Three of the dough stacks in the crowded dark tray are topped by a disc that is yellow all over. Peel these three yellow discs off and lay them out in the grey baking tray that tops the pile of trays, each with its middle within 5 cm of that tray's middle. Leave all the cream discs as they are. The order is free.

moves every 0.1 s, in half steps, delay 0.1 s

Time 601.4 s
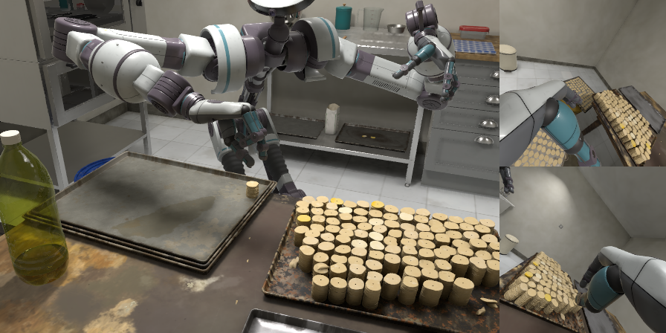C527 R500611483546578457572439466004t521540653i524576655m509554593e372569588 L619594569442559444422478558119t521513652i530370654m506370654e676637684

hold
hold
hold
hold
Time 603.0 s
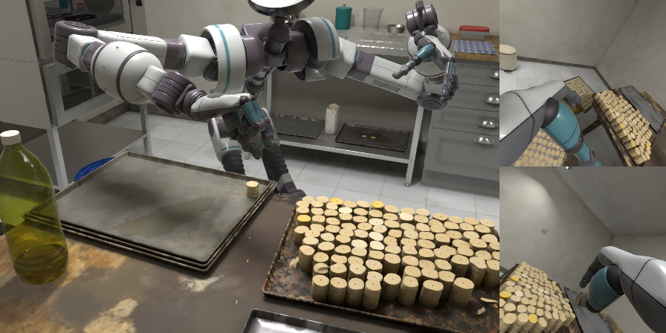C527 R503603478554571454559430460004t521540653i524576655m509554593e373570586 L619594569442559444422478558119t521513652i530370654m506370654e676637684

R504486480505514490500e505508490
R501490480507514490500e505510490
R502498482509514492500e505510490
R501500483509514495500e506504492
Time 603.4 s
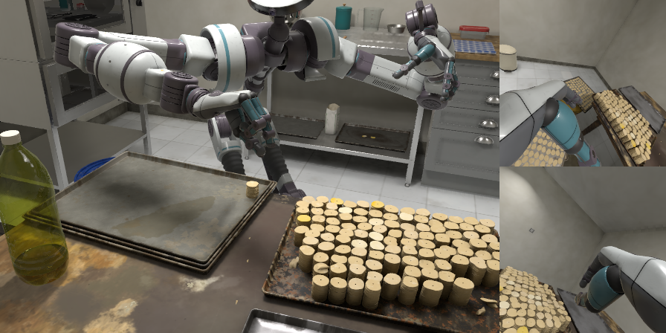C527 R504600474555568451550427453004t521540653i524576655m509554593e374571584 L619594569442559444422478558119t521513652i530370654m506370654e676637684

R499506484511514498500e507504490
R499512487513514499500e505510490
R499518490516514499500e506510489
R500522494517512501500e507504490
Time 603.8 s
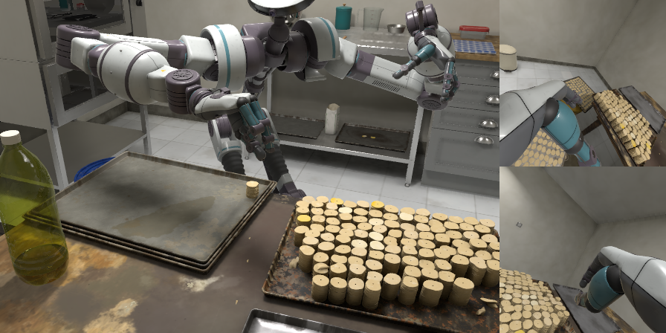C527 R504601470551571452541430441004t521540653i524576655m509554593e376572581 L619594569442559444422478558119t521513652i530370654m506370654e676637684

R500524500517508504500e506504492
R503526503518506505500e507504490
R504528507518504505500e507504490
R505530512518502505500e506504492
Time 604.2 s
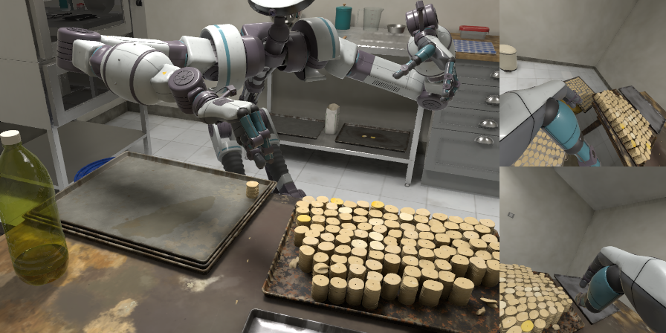C527 R504606470547578458538439430004t521540653i524576655m509554593e377573580 L619594569442558444422478558119t521513652i530370654m506370654e676637684

R505526514517500506500e505504493
R505524517517500506500e505506493
R505522517515498505500e502506496
R506518516514498503500e503504494
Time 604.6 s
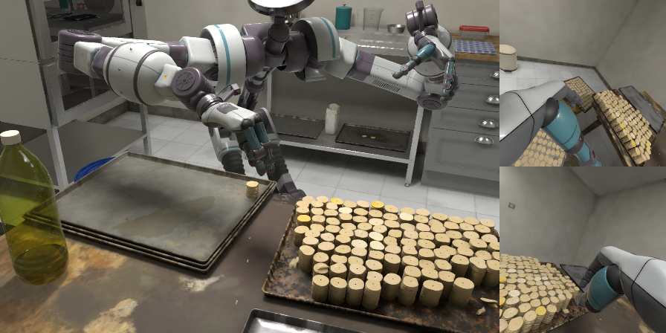C527 R505613473543584468540450423004t521540653i524576655m509554593e378575578 L619594569442559444422478558119t521513652i530370654m506370654e676637684

R507514513511498503500e506498495
R505512512508498503500e503498497
R504508510507498502500e501500499
R503504506e503500497
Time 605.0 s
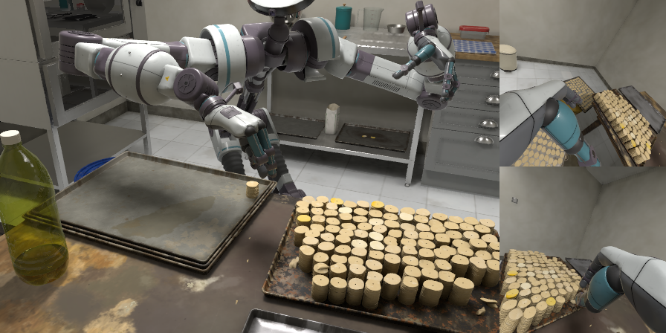C527 R506616477542588476542458420004t521540653i524576655m509554593e378575577 L619594569442559444422478558119t521513652i530370654m506370654e676637684

Re501500499
hold
hold
R503506497504496502500
R509512495507494505500
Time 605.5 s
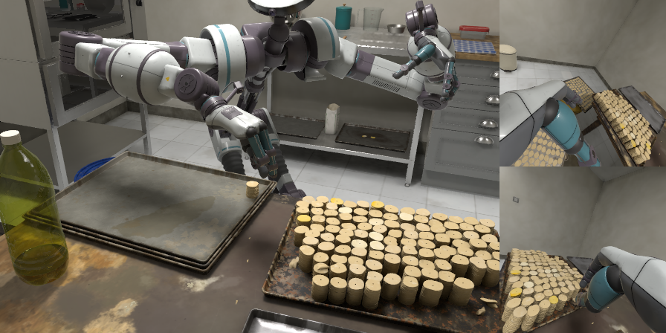C527 R507617478542588478542460419004t521540653i524576655m509554593e379575577 L619594569442558444422478558119t521513652i530370654m506370654e676637684

R516518491511492506500
R523522487515490508500
R528528483519486509500
R532534482522484512500
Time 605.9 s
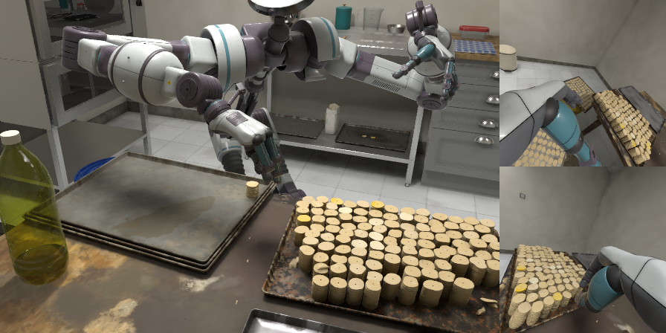C527 R509620477540591486548466419004t521540653i524576655m509554593e384571573 L619594569442559444422478558119t521513652i530370654m506370654e676637684

R533536480522484512500
R533536483522484512500
R529532484519484509500
R526526487518488508500
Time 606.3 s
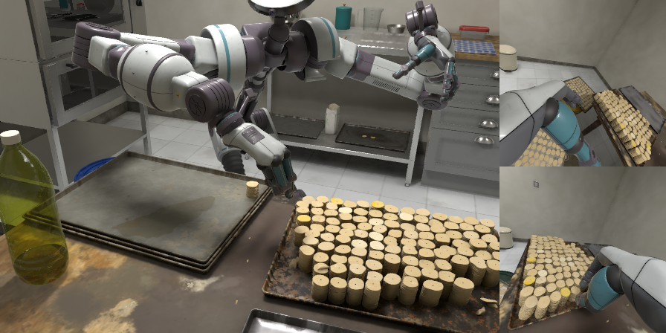C527 R516628473531595507560486421004t521540653i524576655m509554593e396568563 L619594569442559444422478558119t521513652i530370654m506370654e676637684

R520520490514490506500
R516516491511492506500
R510512493507494505500
R507508496504496502500
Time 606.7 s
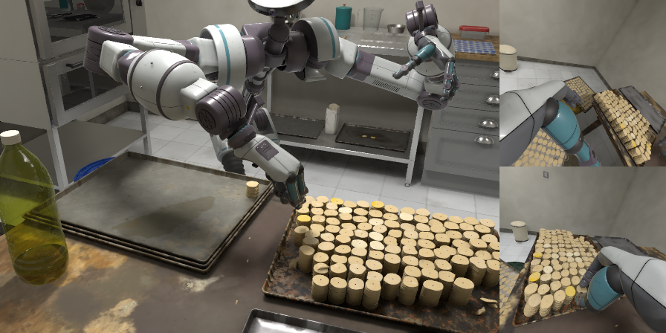C527 R520633471525595520567498426004t521540653i524576655m509554593e405569556 L619594569442559444422478558119t521513652i530370654m506370654e676637684

R504504499
hold
hold
hold
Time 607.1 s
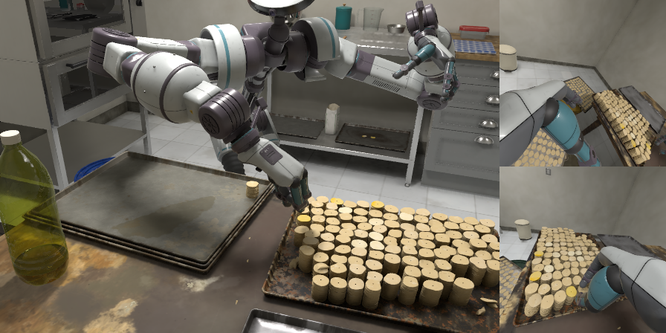C527 R521634471524594522568500427004t521540653i524576655m509554593e407570555 L619594569442559444422478558119t521513652i530370654m506370654e676637684

R504506502
R511512503501498501500
R520518504500494503500
R525520504499494501500
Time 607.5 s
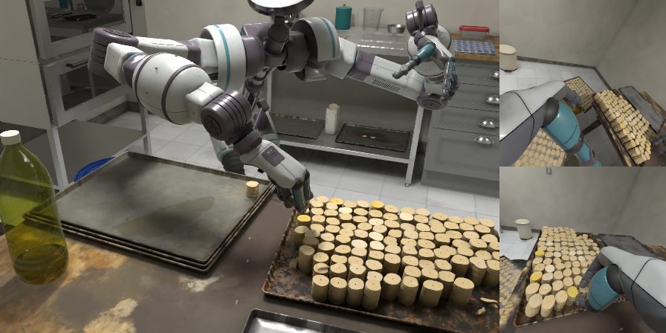C527 R523635472523594523569500428004t521540653i524576655m509554593e408570554 L619594569442559444422478558119t521513652i530370654m506370654e676637684

R527522505500494500500
R522524507500494500500
R515524505
R508522503500498500500
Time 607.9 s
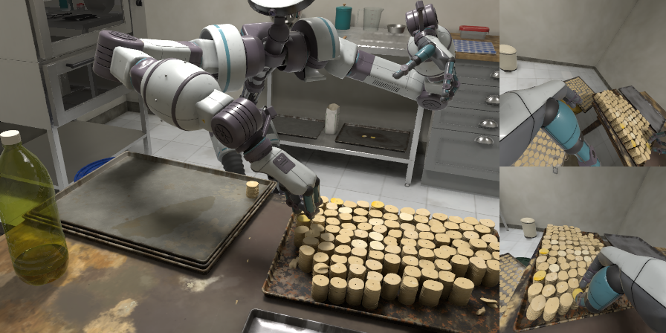C527 R528640473522595523572500431004t521540653i524576655m509554593e412571552 L619594569442559444422478558119t521513652i530370654m506370654e676637684

R503516500
R500512500
hold
R500510500
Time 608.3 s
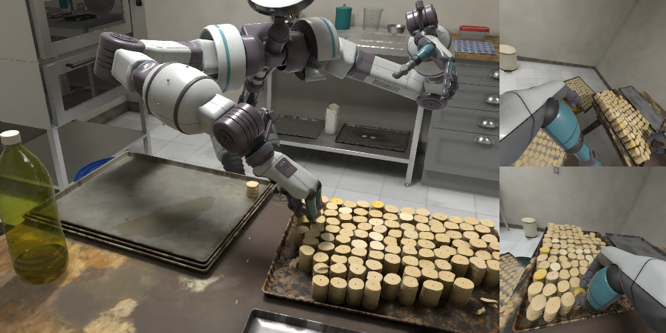C527 R528642473522595523573500431004t521541653i524575655m509554593e413572551 L619594569442558444422478558119t521513652i530370654m506370654e676637684

hold
hold
Ri499501500
Rt500503500i500499500
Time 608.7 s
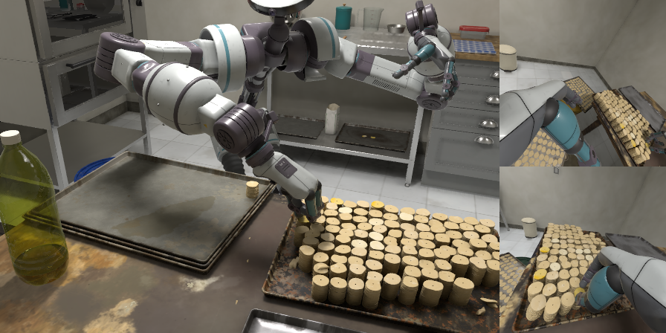C527 R528642473522595523573500431004t522541653i524575655m509554593e413572551 L619594569442558444422478558119t521513652i530370654m506370654e676637684

R500504500t499505500i500496500
R500502500
R500502500t499505500i500496500
Rt500500499i501495500
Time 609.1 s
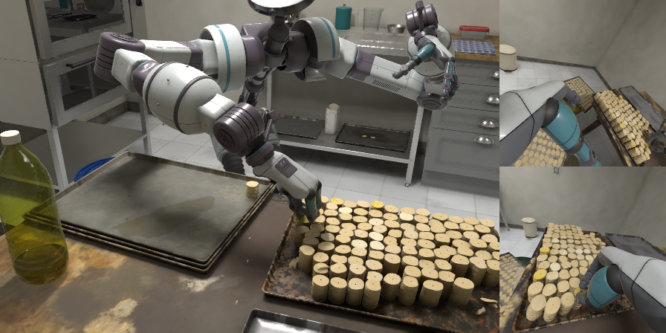C527 R528642473522595524573500431000t522544654i524572655m509554593e413572551 L619594569442558444422478558119t521513652i530370654m506370654e676637684

R500500500t500502499i500498499
R500498500i500499499m500500499
R500494500m500500498
R500488500
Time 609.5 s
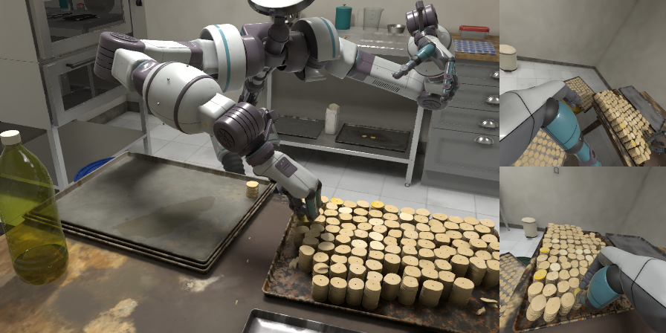C527 R528642473522595524573500431000t521545653i524571655m509554592e413572551 L619594569442559444422478558119t521513652i530370654m506370654e676637684

R500484500m500500498
R500482500
R500482500
R500482500
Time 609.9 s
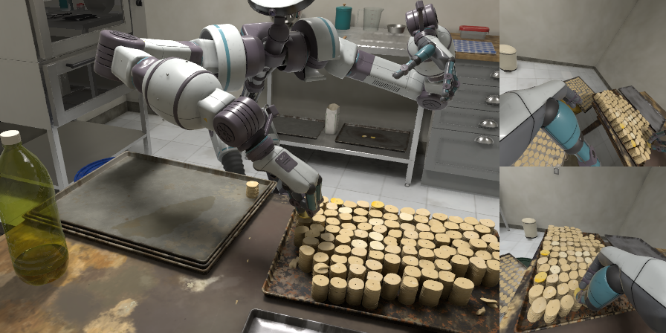C527 R528639473522595524573500431000t521545653i524571655m509554590e413571552 L619594569442558444422478558119t521513652i530370654m506370654e676637684

hold
hold
R500500500
hold
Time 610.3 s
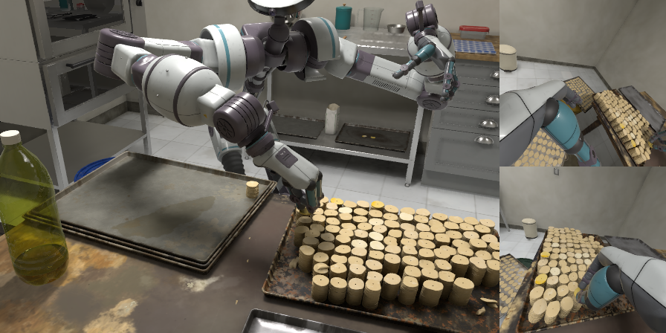C527 R528636473522595524573500431000t521545653i524571655m509554590e413570552 L619594569442558444422478558119t521513652i530370654m506370654e676637684

R499498501t500502500i500498500
R496490504499502499500t500503499i500497499m500500498
R490484504496504498500m500500497
R480482508493506498500m500500497
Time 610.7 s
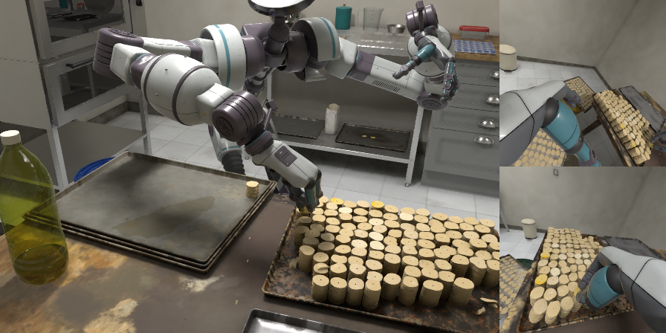C527 R528635473523595523572499431000t521545653i524571655m509555589e412570552 L619594569441558444422478558119t521513652i530370654m506370654e676637684

R471486513490508495500m500500498
R463490515486510494500
R454496518483512494500m500500499
R447498522480516494500
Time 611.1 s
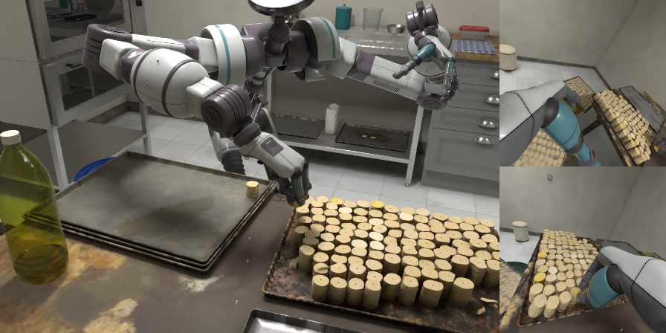C527 R522633475527595513567491427000t521546653i524571655m509555586e403568558 L619594569441558444422478558119t521513652i530370654m506370654e676637684

R441498524479518492500e421512556
R435498530476518492500
R431500531475520490500
R431500531475520490500
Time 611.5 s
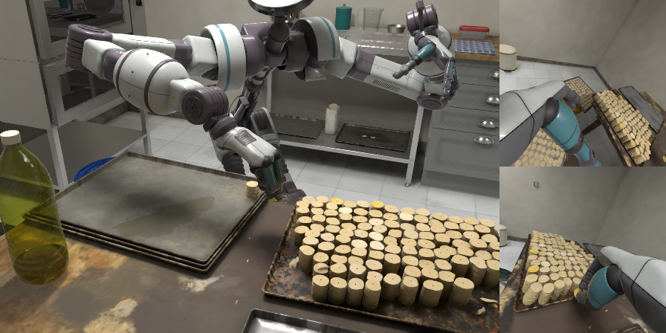C527 R509632480533594493556475421000t521547652i524570654m509555586e387570570 L619594569441558444422478558119t521513652i530370654m506370654e676637684

R429500530475522490500
R421500532478524491500t500498501i500502501m500500507
R412502535483526491500t500501501i500499501
R404500537493528493500t500502501i500498501
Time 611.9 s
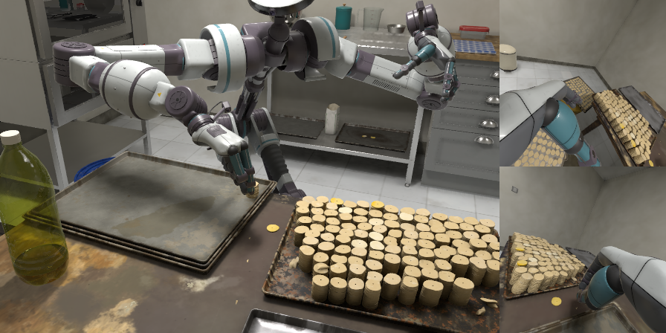C527 R495632485536589474542459419000t521547652i525569654m509554587e370585586 L619594569441558444422478558119t521513652i530370654m506370654e676637684

R401502537503530494500t500504500i500496500
R401506534510530496500t500502499i500498499
R414512528514526498500t500504499i500496499m500500498
R451508515510514499500m500499496
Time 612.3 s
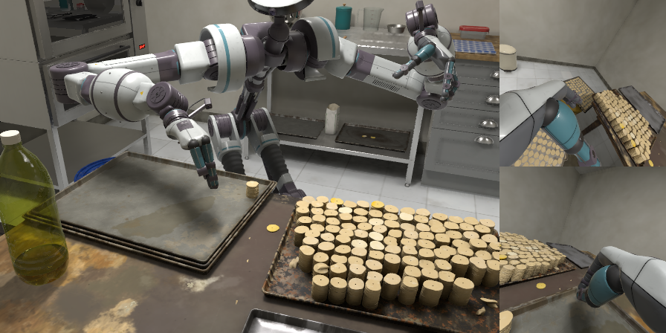C527 R472632494534588466519458411000t521549653i525567655m509555592e358604604 L619594569441558444422478558119t521513652i530370654m506370654e676637684

hold
R501502499m500500496
Ri500496499
Ri501496499m500501498
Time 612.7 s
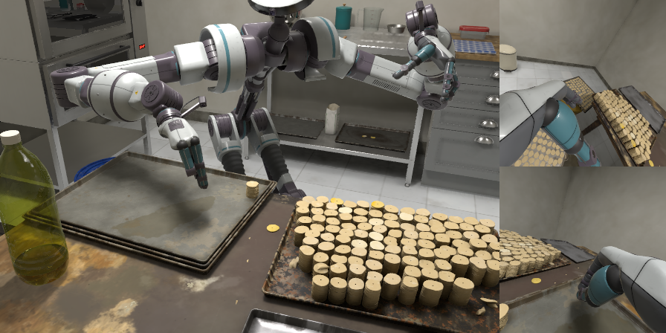C527 R469633495533588467516460410000t521550653i525567655m509554587e356609609 L619594569441558444422478558119t521513652i530370654m506370654e676637684

R500498500500500500500m500500499
R503486500t500500499i500500499m500500501 L500500500
R509476498504502499500t500495500i499506500m500500504
R521476494509506498500t500492500i498510500m500500506
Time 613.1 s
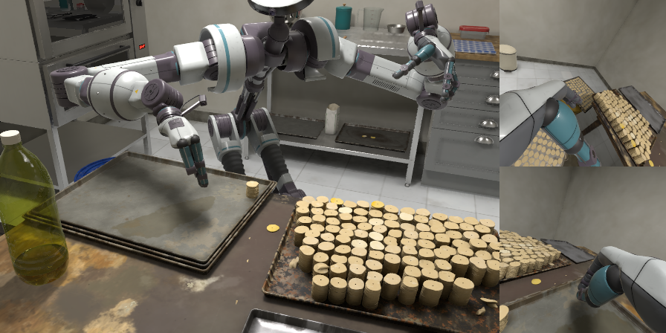C527 R469631495533588467516461409000t521549653i525567655m509554587e356608608 L619594569442559444422478558119t521513652i530370654m506370654e676637684

R534486490514510495500t500492500i499508500m500500505
R549502485520516495500t500495500
R559512481524520494500i500501500
R572516477524522494500
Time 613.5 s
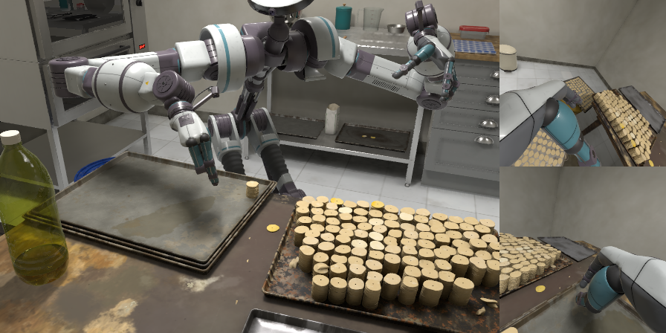C527 R477630493534591475506471404004t521541653i524575655m509554593e360598599 L618594569442559444422478558119t521513652i530370654m506370654e676637684

R582518476521526494500
R580526478520528495500
R574538480520526498500e584430417
R560544483518520502500
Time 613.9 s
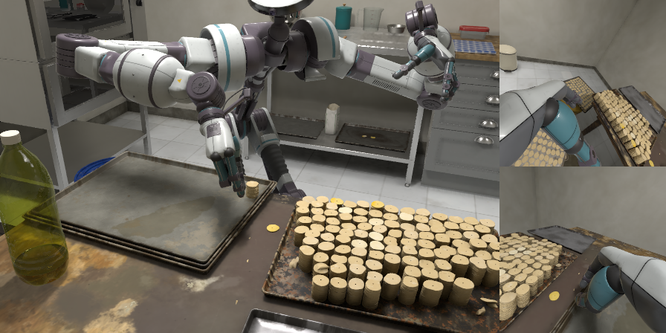C527 R493635488534593484486488402004t521541653i524576655m509554593e374578581 L619594569442559444422478558119t521513652i530370654m506370654e676637684

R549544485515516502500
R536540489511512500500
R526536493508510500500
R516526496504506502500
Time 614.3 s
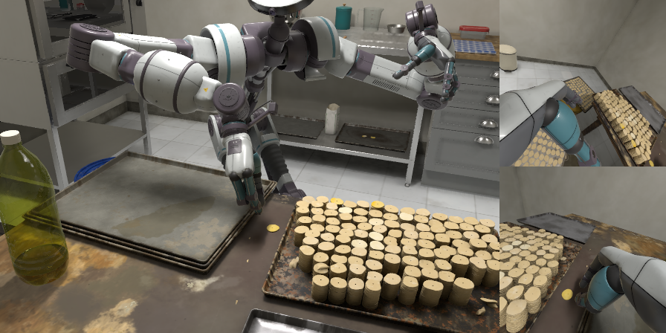C527 R503644486532594490476498403004t521541653i524576655m509554593e389569568 L619594569442559444422478558119t521513652i530370654m506370654e676637684

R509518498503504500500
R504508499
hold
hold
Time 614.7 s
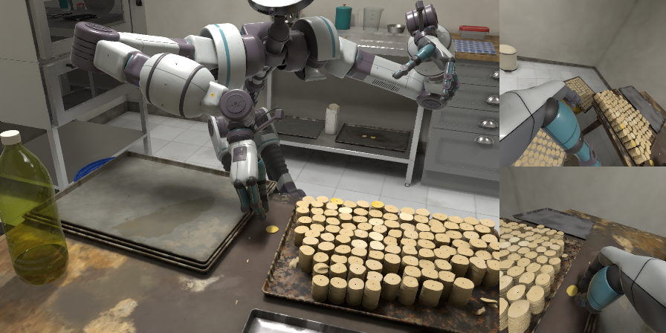C527 R505647485532594491473500404004t521541653i524576655m509554593e393568565 L619594569442559444422478558119t521513652i530370654m506370654e676637684

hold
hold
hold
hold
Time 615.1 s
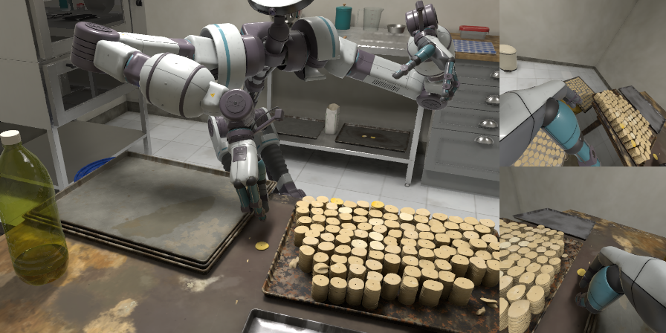C527 R505647485532594491473500404004t521541653i524576655m509554593e393568565 L619594569442558444422478558119t521513652i530370654m506370654e676637684

R496500490
R491500478
R487500466501502501500
R483500455
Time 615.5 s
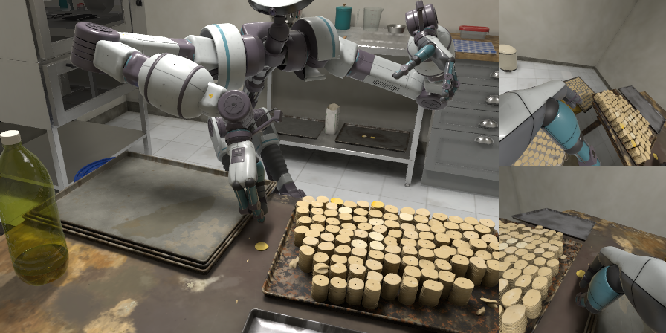C527 R503647482532594491473500404004t521541653i524576655m509554593e393568565 L619594569442558444422478558119t521513652i530370654m506370654e676637684

R482500451499502501500
R481500452
R483498458
R487498466500502500500
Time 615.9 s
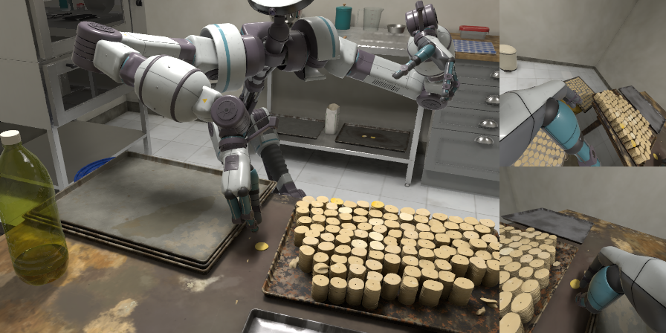C527 R499647472531595491472500404004t521541653i524576655m509554593e395568564 L619594569442559444422478558119t521513652i530370654m506370654e676637684

R491500476
R495500486
R496498493
hold
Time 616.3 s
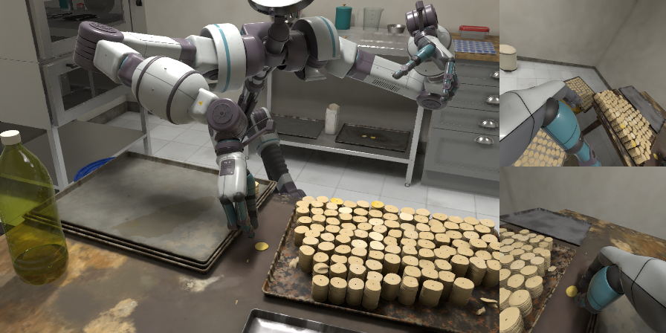C527 R498647468531595491471500404004t521541653i524576655m509554593e396568563 L619594569442559444422478558119t521513652i530370654m506370654e676637684

R500500500
hold
hold
R506506495
R512512489
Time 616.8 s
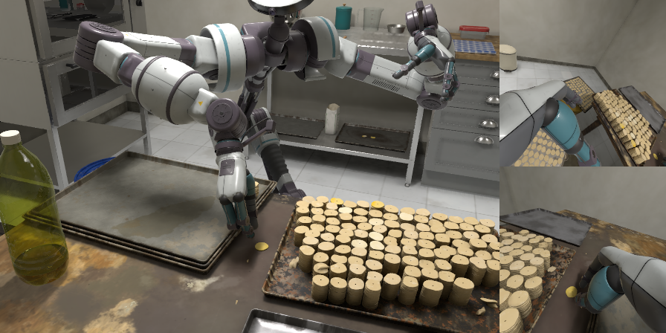C527 R498647467531595491471500404004t521541653i524576655m509554593e396568563 L619594569442558444422478558119t521513652i530370654m506370654e676637684

R519518485499502499500
R522524483
R518526484
R510526491
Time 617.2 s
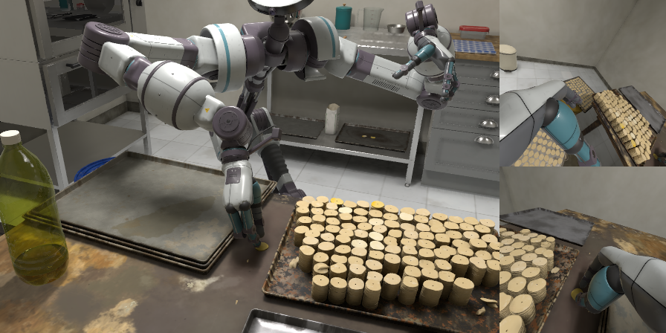C527 R502652464531595490470500404004t521541653i524576655m509554593e401568560 L619594569442559444422478558119t521513652i530370654m506370654e676637684

R504520496
R501512499
R499514499
hold
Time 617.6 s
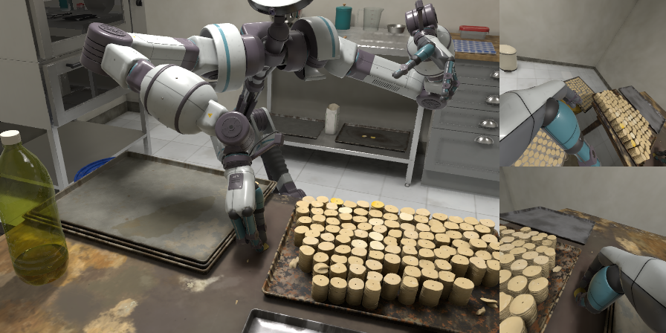C527 R503654464531594490470500404003t521541653i524576655m509554593e403568558 L619594569442558444422478558119t521513652i530370654m506370654e676637684

hold
Rt500499501
R500512497t500500501i500499500
R501510499t500504500i500495500
R501506499t500505500e499508499
Rt500505500i500495500
Rt500505500i500495500
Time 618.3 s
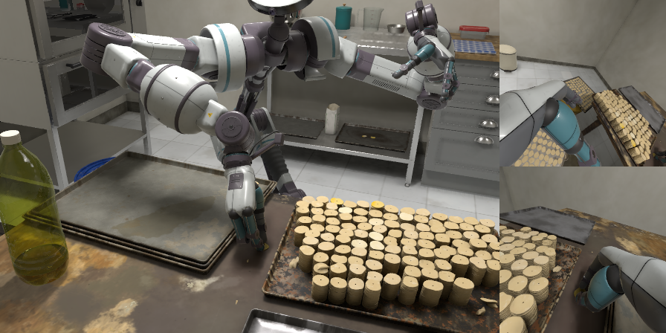C527 R503654464531594490470500404001t521542653i524573655m509554593e403569558 L619594569442558444422478558119t521513652i530370654m506370654e676637684

R497504500t500505500i501495500
R497502500t500506500i500499500
R499496499t500503499i501497499m500500499
R499492499m500500498
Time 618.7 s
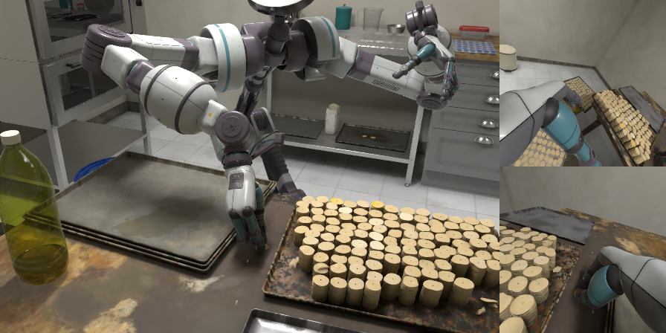C527 R503653463531594490470500405000t522546654i524570656m509554593e402569558 L619594569442558444422478558119t521513652i530370654m506370654e676637684

R500486500
R499482501m500500498
R500480500
R500482500
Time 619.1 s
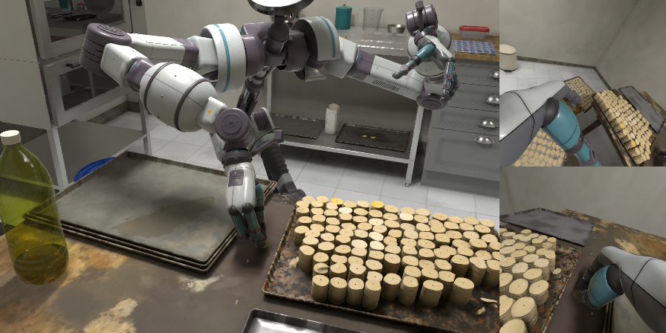C527 R503651463531594490470500404000t521546654i525570656m509554591e402568559 L619594569442558444422478558119t521513652i530370654m506370654e676637684

R500488500
hold
hold
hold
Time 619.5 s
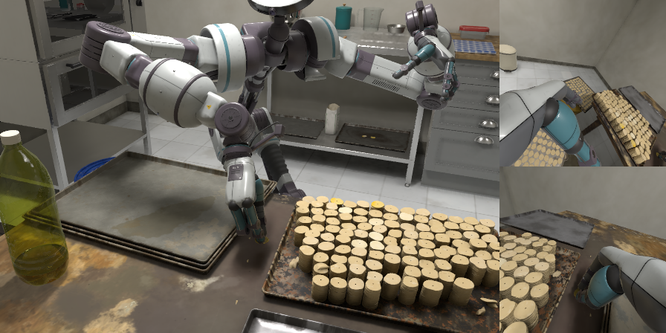C527 R503648463531594490470500405000t521546654i525569656m509554590e402567559 L619594569442558444422478558119t521513652i530370654m506370654e676637684

R496494501t500504499i500496499m500500499
R493484504497500500500i500495499m500500498
R485476511494502500500i500495498m500500497
R478472517494502500500m500500497
R465472527492504500500
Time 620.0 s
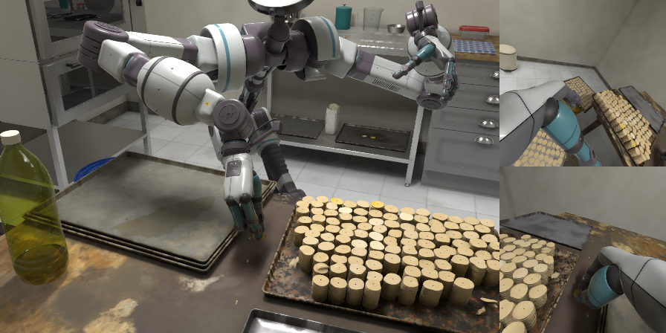C527 R501645464531594488470498405000t521546654i524569656m509555588e399567561 L619594569441558444422478558119t521513652i530370654m506370654e676637684

R453474532487506498500
R445472537485506498500
R437468544482506498500
R430466551479506498500
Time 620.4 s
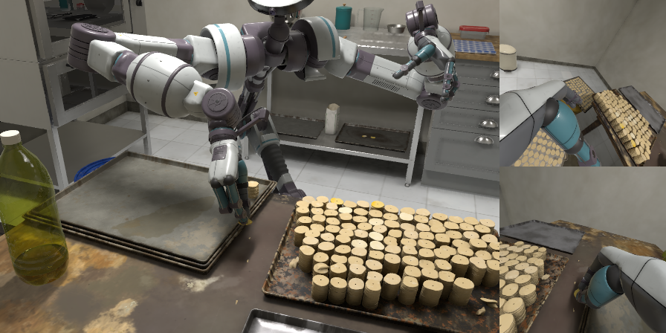C527 R493640469531593480467491406000t521546654i525568655m509555586e388570569 L619594569441558444422478558119t521513652i530370654m506370654e676637684

R423468555480508499500
R416476556486510499500
R414488557492510500500
R411500557500508500500
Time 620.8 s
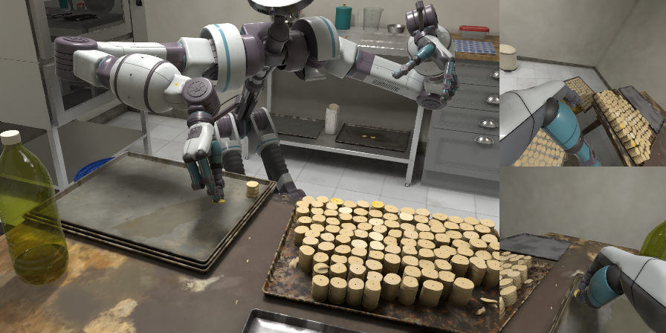C527 R476632481531588464461477411000t521546654i525568655m509555586e371582584 L619594569441558444422478558119t521513652i530370654m506370654e676637684

R413510556506508500500
R413522553514510501500
R417532549520510501500
R425536545523508501500e475568561
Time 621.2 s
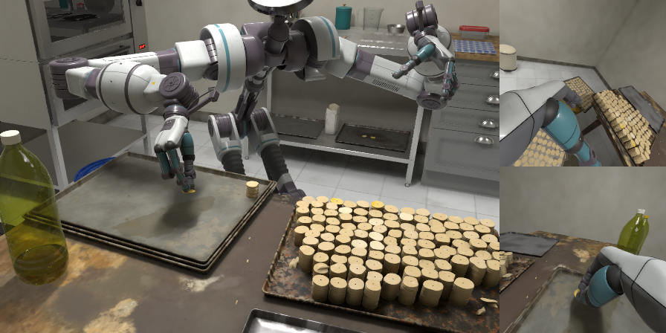C527 R457634493529589464455480413000t521546654i525568655m509555586e359601602 L619594569441558444422478558119t521513652i530370654m506370654e676637684

R430536542524506500500e481556556
R438532536521506499500e487544545
R446532530518506499500e488538541
R461536522514504501500e492530532
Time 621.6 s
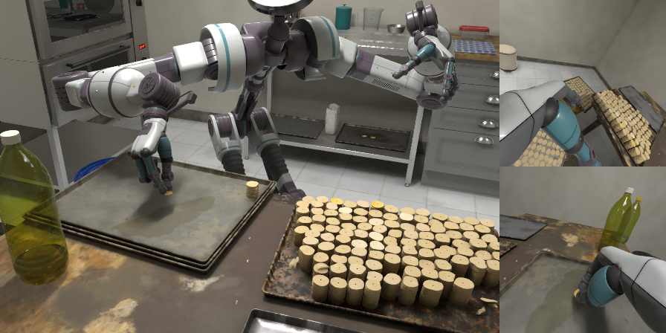C527 R443641503528593476450493414000t521546654i525568655m509555586e355614614 L619594569441558444422478558119t521513652i530370654m506370654e676637684

R473538514508502500500e496516522
R486538508506502500500e498510513
R493530504
R499522501501500501500
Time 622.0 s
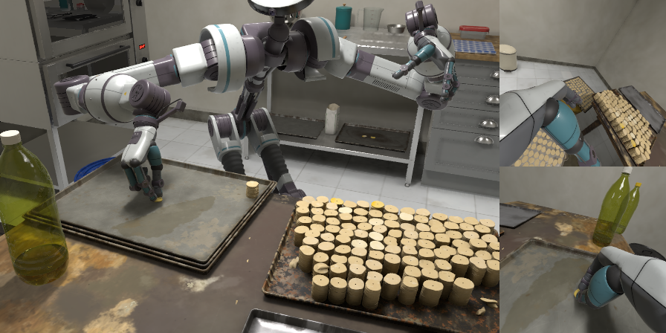C527 R436648507528594482448499414000t521546654i525568655m509555586e354619619 L619594569442558444422478558119t521513652i530370654m506370654e676637684

R499516501501500501500
R500508500
hold
hold
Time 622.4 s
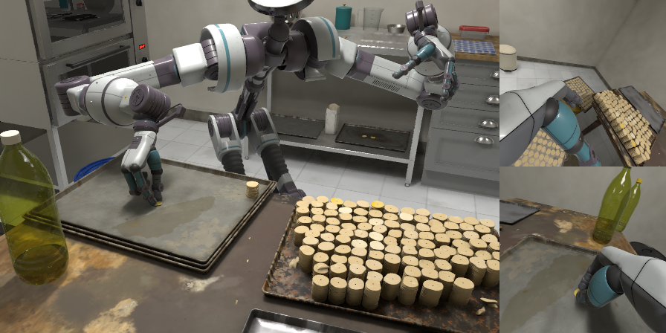C527 R436651507528595483448500415000t521546654i525569655m509555586e354620620 L619594569442558444422478558119t521513652i530370654m506370654e676637684

R499504499m500500499
R500500500t500501499i500499499m500500501
Rt500497500i500503500m500500505
R501500499t500495500i499507500m500500507
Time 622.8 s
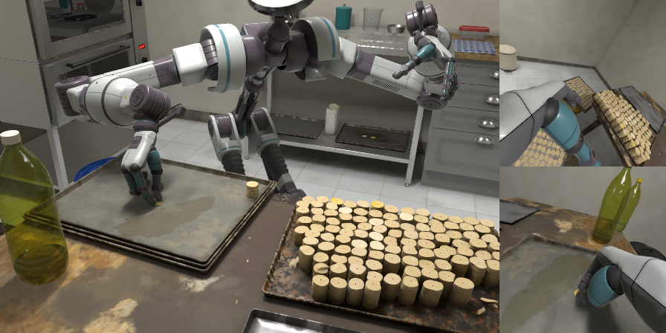C527 R436651507528595483448500415000t522546653i525569655m509555586e354620620 L619594569442558444422478558119t521513652i530370654m506370654e676637684

Rt500494500
R500498500t500495500
R500492500t500496500
R500486500t500498500
